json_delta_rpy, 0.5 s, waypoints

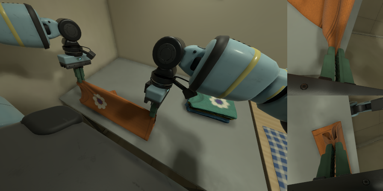R 380 95 945, -28 0 -96, -96 0 28, 4. L 380 492 944, -28 0 -96, -96 -1 28, 4. Base. Head 29 49. Camera 200 37 1253, 58 32 -75, 48 -88 0

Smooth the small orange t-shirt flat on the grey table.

{"right": {"position": {"x": 6.2, "y": 1.1, "z": -4.0}, "rotation": {"roll": 0.0, "pitch": 0.1, "yaw": 0.0}, "grip": 0.05}, "left": {"position": {"x": 7.2, "y": -0.6, "z": -4.0}, "rotation": {"roll": 0.1, "pitch": 0.1, "yaw": 0.0}, "grip": 0.05}, "base": {"forward": -0.3, "left": -0.3, "turn_left": 0.0}, "head": {"pan": 0.1, "tilt": 0.0}}
